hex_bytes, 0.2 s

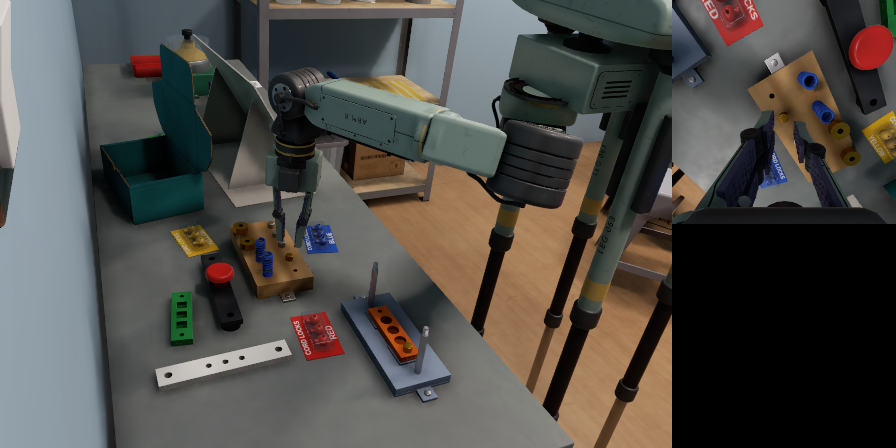R -42 522 839, -2 100 0, -99 -2 14, 22. Base. Camera 611, 4 51 86, 100 -7 0

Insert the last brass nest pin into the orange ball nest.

7E28158A18267FB815D0B800800800
